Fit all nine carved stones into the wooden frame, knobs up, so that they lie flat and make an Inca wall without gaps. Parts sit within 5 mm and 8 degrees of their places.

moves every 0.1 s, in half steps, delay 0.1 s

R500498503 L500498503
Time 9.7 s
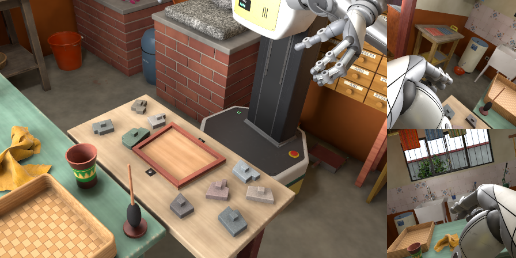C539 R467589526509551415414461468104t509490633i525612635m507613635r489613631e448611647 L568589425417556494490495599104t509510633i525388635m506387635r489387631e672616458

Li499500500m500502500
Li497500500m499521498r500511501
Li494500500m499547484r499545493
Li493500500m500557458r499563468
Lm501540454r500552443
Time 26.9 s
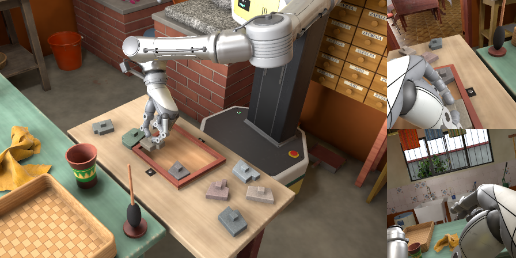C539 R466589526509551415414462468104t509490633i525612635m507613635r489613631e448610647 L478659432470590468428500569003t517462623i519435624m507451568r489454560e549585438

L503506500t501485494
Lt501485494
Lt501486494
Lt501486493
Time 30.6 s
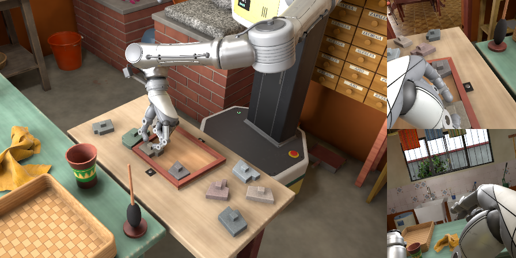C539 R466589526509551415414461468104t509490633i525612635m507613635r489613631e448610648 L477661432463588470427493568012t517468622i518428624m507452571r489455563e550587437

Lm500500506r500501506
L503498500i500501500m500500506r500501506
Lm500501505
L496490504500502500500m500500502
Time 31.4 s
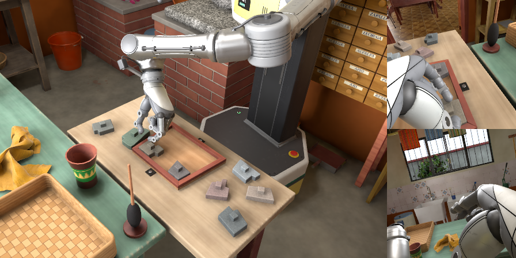C539 R466589526509551415414461468104t509490633i525612635m507613635r489613631e448610648 L473656436465589472430494571013t516470622i518429624m507453580r489457571e548584438

L421488560507518487500
L420496562507518487500
L421498560504520487500
L427504557503520489500
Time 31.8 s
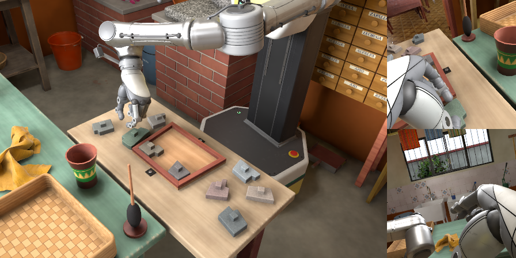C539 R466589526509551415414461468104t509490633i525612635m507613635r489613631e448610647 L456655449471594481439498580013t516470622i518429624m507453580r489457571e534584449

L436510550504516490500
L450518538504512493500
L469524523501508496500
L486520512
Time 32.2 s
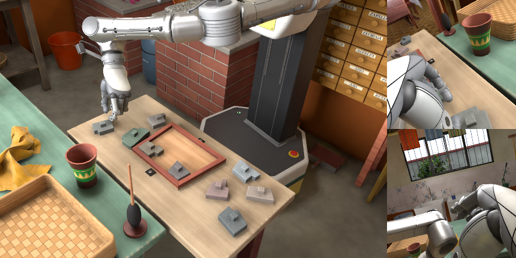C539 R466589526509551415414461468104t509490633i525612635m507613635r489613631e448610647 L443659459477596486448500586013t516470622i518429624m507453580r489457571e521586465

L497510503
hold
hold
hold
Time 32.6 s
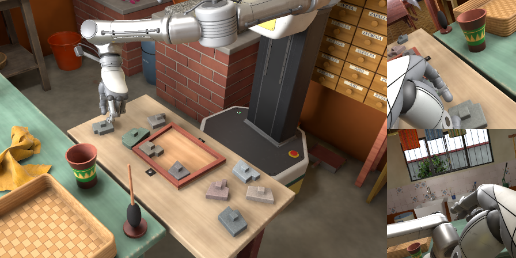C539 R466589526509551415414461468104t509490633i525612635m507613635r489613631e448610647 L443660459477596486449500586013t516470622i518429624m507453580r489457571e520587466

L496506496
L488514492
L487522490
L491522492t500498500i500502500
L496518496t501495500i501505500
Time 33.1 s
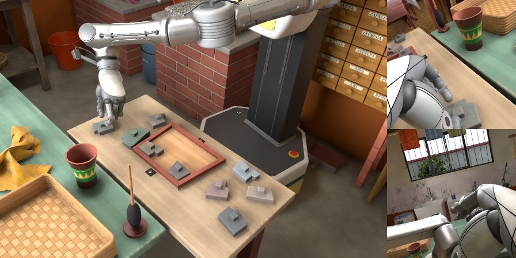C539 R466589526509551415414462468104t509490633i525612635m507613635r489613631e448610647 L440664458477596486449500586013t516470622i518429624m507453580r489457571e519590469

L500510497500500503500t501495500i501505500
Lt501495500i501505500
Lt501495500i500505500
L503498500t500500499i500505500
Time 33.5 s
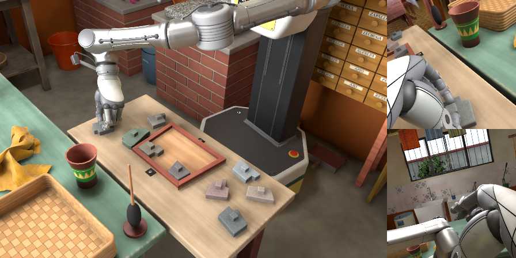C539 R466589526509551415414461468104t509490633i525612635m507613635r489613631e448610647 L439666457476596486449500586005t517465623i519434624m507453580r489457571e519591470

Lt500497499i500503499
Lt501492497i502508496m500500498r500500498
Lt501485495i502512493m500500496r500500497
Lt501485495i502513493r500500497
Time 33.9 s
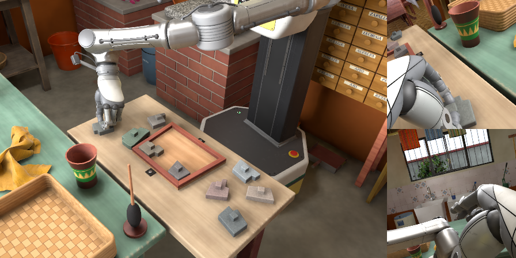C539 R466589526509551415414462468104t509490633i525612635m507613635r489613631e448610647 L439666457476596486449500586002t517463622i519437624m507453578r489457569e519591470

Lt501485495i502514493m500500497r500500497
Lt501485495m500500497r500500497
Lt501485495m500500497r500500497
Lt501485495i503514493m500500497r500499497
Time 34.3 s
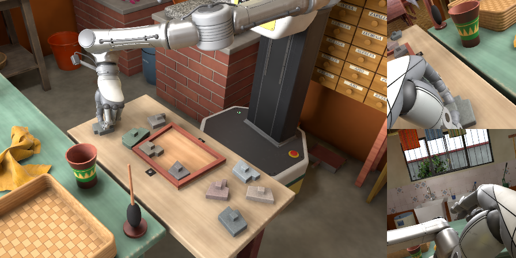C539 R466589526509551415414461468104t509490633i525612635m507613635r489613631e448610647 L439666457476596486449500586001t518462622i519437624m507453574r489456566e519591470

L504496498t501486495m500500497r500499497
Lt501486495m500500497r500499497
Lt501486495m500500497r500499497
Lt501486495m500499497
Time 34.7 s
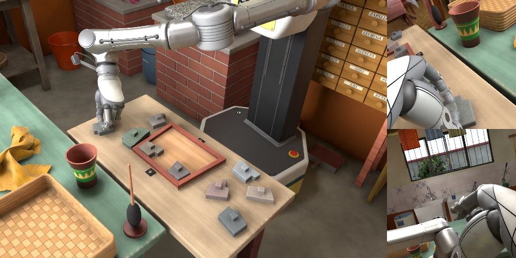C539 R466589526509551415414462468104t509490633i525612635m507613635r489613631e448610647 L440666457476596486449500586001t518462622i520437624m507453570r489455562e519591469

Lt501486495r500499499
L504484501t501486495r500499499
L506460500t501486495
L518442492500508500500t501486495
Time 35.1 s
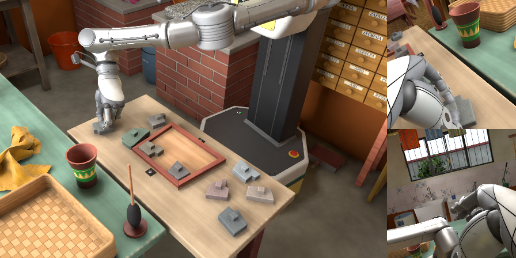C539 R466589526509551415414462468104t509490633i525612635m507613635r489613631e448610647 L440663457476596486449500586002t518462622i520437624m507452568r489454560e519589468

L541438483500520500500t501486495
L566454471500530500500t501486495e570464406
L580474465501536499500t501486495e587478400
L587490464501540499500t501486495e592482408
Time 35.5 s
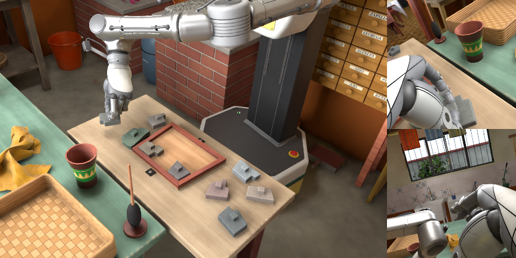C539 R466589526509551415414461467104t509490633i525612635m507613635r489613631e448610647 L451654452473596490466500594002t518462622i520437624m507452568r489454560e532581451

L587496464501540499500t501486495
L588498465501540499500t502486495
L585498465501540499500t502486495
L585498465500540500500t502486495
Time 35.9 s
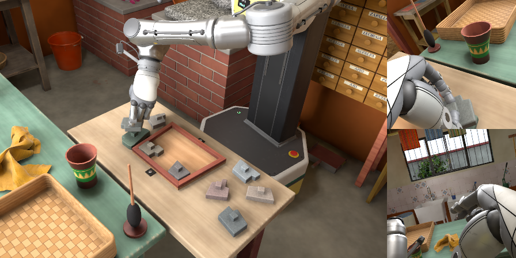C539 R466589526509551415414461468104t509490633i525612635m507613635r489613631e448610648 L466654446472596497490500600002t518462622i520437624m507452568r489454560e547578438

L587498464500540500500t502486495
L585498465501538499500t502486495
L585496465501538499500t502486495
L584496467500540500500t502486495
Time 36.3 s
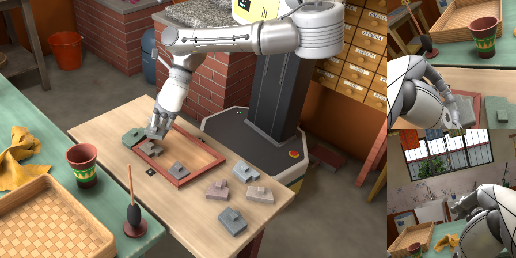C539 R466589526509551415414461467104t509490633i525612635m507613635r489613631e448611648 L485654438473596506521500598002t518462622i520437624m507452568r489454560e576572426

L585496465500540500500t502486495
L583496465503540500500t502486495
L583498465503540500500t502486495
L580504468500538500500t502486495
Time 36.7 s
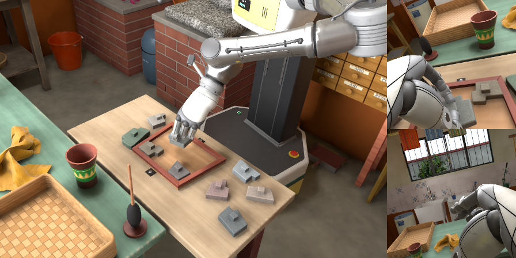C539 R467589526509551415414461467104t509490633i525612635m507613635r489613631e448611648 L500654432475596513545500589002t518462622i520437624m507452568r489454560e596568423

L573510470500534500500t502486495e586480508
L559522476501526501500e555488508
L535528484501516501500e527502504
L517526494500508500500
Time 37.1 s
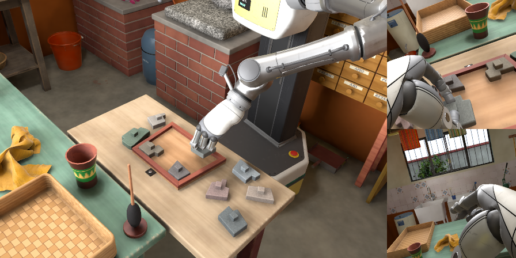C539 R467589526509551415414461467104t509490633i525612635m507613635r489613631e448611648 L514658427478596518565500576002t518462622i520437624m507452568r489454560e615565424

hold
hold
hold
hold
hold
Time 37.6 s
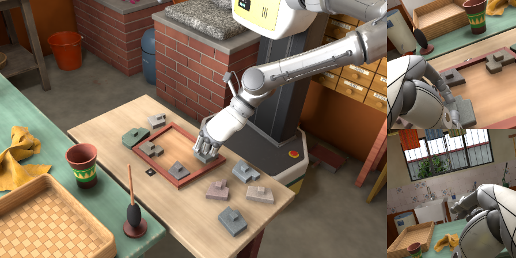C539 R467589526509552415414461468104t509490633i525612635m507613635r489613631e448611647 L515660426479596518565500576002t518462622i520437624m507452568r489454560e615566424

hold
L497498503
hold
hold
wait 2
